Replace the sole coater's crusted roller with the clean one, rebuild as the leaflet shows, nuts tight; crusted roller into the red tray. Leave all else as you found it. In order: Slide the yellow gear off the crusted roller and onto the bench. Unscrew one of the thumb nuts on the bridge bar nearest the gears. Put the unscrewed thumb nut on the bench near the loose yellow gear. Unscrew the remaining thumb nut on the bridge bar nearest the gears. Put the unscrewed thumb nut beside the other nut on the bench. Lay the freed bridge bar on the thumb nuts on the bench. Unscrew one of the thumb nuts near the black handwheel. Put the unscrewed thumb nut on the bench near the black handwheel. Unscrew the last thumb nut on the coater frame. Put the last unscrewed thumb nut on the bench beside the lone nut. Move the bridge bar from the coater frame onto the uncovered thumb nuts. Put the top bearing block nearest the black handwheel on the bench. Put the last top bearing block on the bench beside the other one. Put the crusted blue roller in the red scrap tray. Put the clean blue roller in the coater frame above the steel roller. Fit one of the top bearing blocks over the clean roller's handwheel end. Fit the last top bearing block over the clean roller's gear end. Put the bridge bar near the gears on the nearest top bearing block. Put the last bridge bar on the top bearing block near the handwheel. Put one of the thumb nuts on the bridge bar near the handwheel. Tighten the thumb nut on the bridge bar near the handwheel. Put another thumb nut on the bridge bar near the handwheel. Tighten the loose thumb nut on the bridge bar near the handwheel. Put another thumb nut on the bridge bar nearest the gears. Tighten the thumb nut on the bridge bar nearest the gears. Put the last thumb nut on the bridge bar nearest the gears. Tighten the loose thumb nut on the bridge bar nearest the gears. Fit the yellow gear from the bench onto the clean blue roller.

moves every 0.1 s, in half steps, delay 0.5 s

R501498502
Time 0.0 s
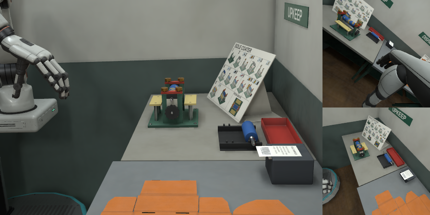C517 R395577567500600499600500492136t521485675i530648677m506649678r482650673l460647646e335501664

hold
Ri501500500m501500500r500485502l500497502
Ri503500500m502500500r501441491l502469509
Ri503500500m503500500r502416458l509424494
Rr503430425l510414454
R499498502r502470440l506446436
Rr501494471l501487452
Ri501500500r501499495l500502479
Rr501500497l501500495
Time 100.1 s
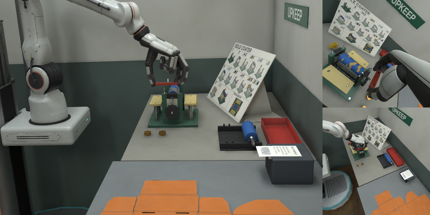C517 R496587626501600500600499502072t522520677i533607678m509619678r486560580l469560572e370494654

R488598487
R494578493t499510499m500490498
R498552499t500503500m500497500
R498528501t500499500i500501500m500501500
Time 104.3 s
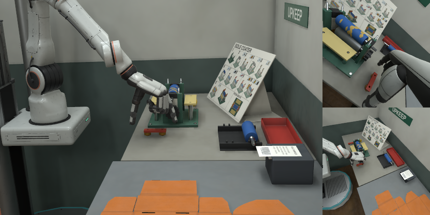C517 R485619611500600500600500500091t521489676i521642678m509562606r486557594l470556584e380494649

R509478512504528501500t500510499i500489496
R509480512504528501500t500509494i500488488
R509482512507528502500t500510487i501488481
R509482512507530502500t500508485i502489483
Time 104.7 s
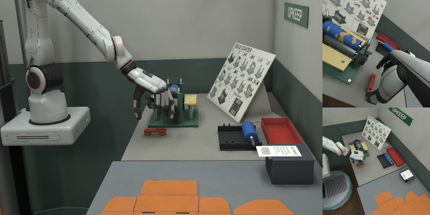C517 R486615612501600504598500480064t521507677i521625678m509562606r486557594l470556584e377494652

R510484514505530503500t500503492i502490491
R513480517505534505500t502505490i502490497
R515478517507538504500t502510493i501494500
R515478517508540506500t502511494i501495500
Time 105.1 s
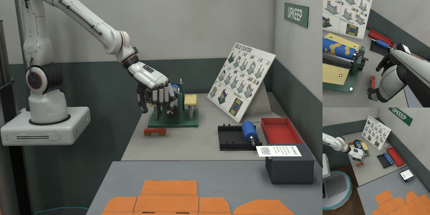C517 R488610615501600508591503459040t522523673i521607670m509562606r486557594l470556584e373494653

R519474524510548508500t501509498i500496500
R525470533513562511500i500496500
R529468538514570515500t500502500
R532468541517572518500t500501500
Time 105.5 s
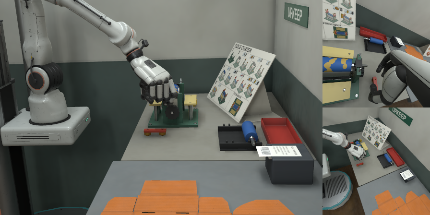C517 R490606619501599513578507438025t523531658i524594657m509562606r486557594l470556584e372494653

R532476541518568520500t500502500
R529490538515558519500t500499500i500498499
R523502531512546515500t501503499i501495498m500500498r500500498l500500498
R510514516509524510500t500502500i500500499m499500500r499500500l500500501
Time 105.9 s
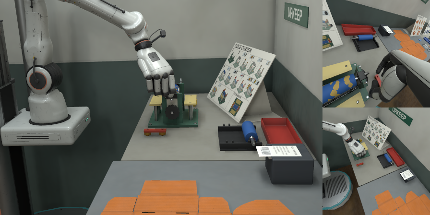C517 R495600625503598521546517413012t524542654i525589657m509562605r486557594l470556584e377494652

R501518504505508505500i500501500m500500501l500500501
Rr500500501
hold
hold
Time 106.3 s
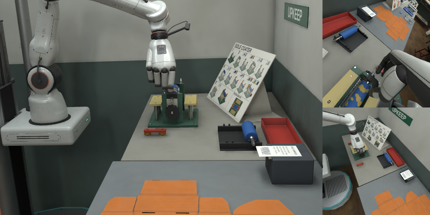C517 R502596634505595530498530405011t524543654i525588657m509562605r486557594l470556584e393496651

hold
hold
hold
R496498501
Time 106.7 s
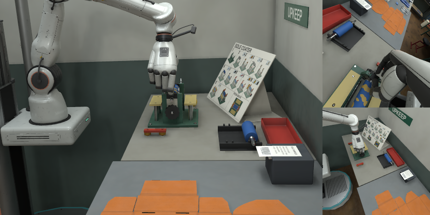C517 R503598635504595532490532406008t524545654i525588656m509561606r486557594l470556585e400498651

hold
hold
R498500499
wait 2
R499508498
R499518498
R499520498
R499516498502500499500
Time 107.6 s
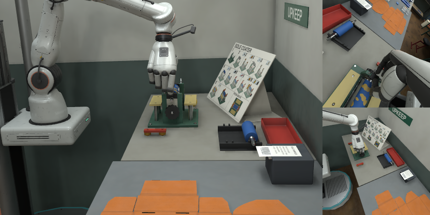C517 R502599635503595532490533406008t524545654i525588656m509561606r486557594l470556585e399497651

hold
R498500501500500500500
R498498501
Rt500505500i500496500
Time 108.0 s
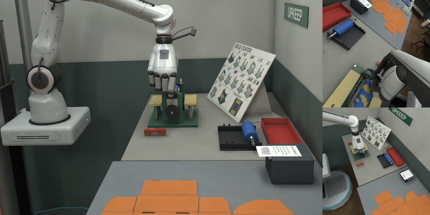C517 R502601635503594533490533406008t524545654i525588656m509561606r486557594l470556585e400498651

hold
Ri500496500
Rt500499500i500499500
Rt501501499i501497499m500500498r500500498l501500498
